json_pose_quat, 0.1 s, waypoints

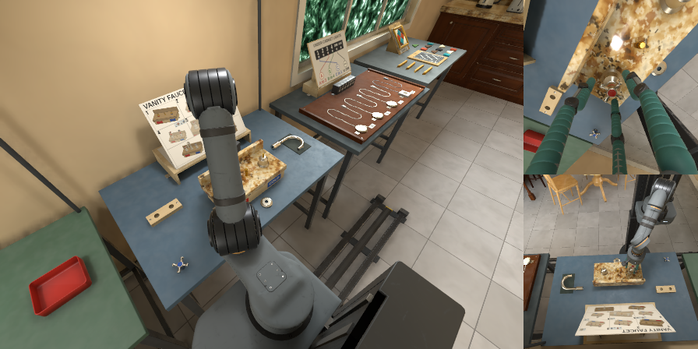R 522 -189 159, 0 0 -100, -22 -98 0, 62. Base. Camera -2 114 808, 49 -46 -74, -69 -73 0
{"arm": {"position": [0.522, -0.189, 0.159], "rotation": [0.001, 0.994, -0.108, 0.001], "gripper": 0.062}, "base": [0.000, 0.000, 0.000]}

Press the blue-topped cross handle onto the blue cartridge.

{"arm": {"position": [0.519, -0.186, 0.171], "rotation": [0.004, 0.993, -0.114, 0.002]}}
